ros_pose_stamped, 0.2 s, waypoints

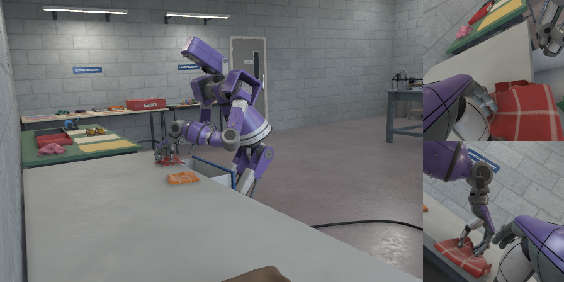R 319 -42 862, 66 14 -74, 72 15 67, 83, tips 15 -2 124, 21 95 125, 4 96 126, -13 96 122. L 463 18 818, 1 -1 -100, -52 85 -2, 43, tips 14 -17 124, 21 -76 126, 4 -76 125, -12 -77 122. Base. Camera 1126 1773 1257, -47 -86 -18, -87 48 -5
right_pose: {position: {x: 0.3194, y: -0.0419, z: 0.8616}, orientation: {x: 0.588, y: 0.724, z: 0.279, w: 0.228}}
right_gripper: {position: 0.0827}
right_thumb: {thumb_x: 0.0145, thumb_y: -0.0021, thumb_z: 0.1242}
right_index: {index_x: 0.0212, index_y: 0.0954, index_z: 0.1254}
right_middle: {middle_x: 0.0035, middle_y: 0.0958, middle_z: 0.1255}
right_ring: {ring_x: -0.0130, ring_y: 0.0961, ring_z: 0.1221}
left_pose: {position: {x: 0.4626, y: 0.0183, z: 0.8179}, orientation: {x: -0.272, y: 0.962, z: -0.007, w: 0.004}}
left_gripper: {position: 0.0435}
left_thumb: {thumb_x: 0.0143, thumb_y: -0.0174, thumb_z: 0.1243}
left_index: {index_x: 0.0210, index_y: -0.0759, index_z: 0.1257}
left_middle: {middle_x: 0.0041, middle_y: -0.0758, middle_z: 0.1251}
left_ring: {ring_x: -0.0124, ring_y: -0.0767, ring_z: 0.1217}
base: {forward: 0.0000, left: 0.0000, turn_left: 0.000}

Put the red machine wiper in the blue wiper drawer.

right_pose: {position: {x: 0.3195, y: -0.0419, z: 0.8616}, orientation: {x: 0.588, y: 0.724, z: 0.279, w: 0.228}}
right_thumb: {thumb_x: 0.0146, thumb_y: -0.0020, thumb_z: 0.1242}
right_index: {index_x: 0.0211, index_y: 0.0956, index_z: 0.1254}
right_middle: {middle_x: 0.0036, middle_y: 0.0960, middle_z: 0.1255}
right_ring: {ring_x: -0.0130, ring_y: 0.0963, ring_z: 0.1220}
left_pose: {position: {x: 0.4566, y: 0.0184, z: 0.8159}, orientation: {x: -0.272, y: 0.962, z: -0.004, w: 0.003}}
left_gripper: {position: 0.0433}
left_thumb: {thumb_x: 0.0154, thumb_y: -0.0174, thumb_z: 0.1243}
left_index: {index_x: 0.0212, index_y: -0.0759, index_z: 0.1258}
left_middle: {middle_x: 0.0042, middle_y: -0.0761, middle_z: 0.1256}
left_ring: {ring_x: -0.0123, ring_y: -0.0771, ring_z: 0.1216}
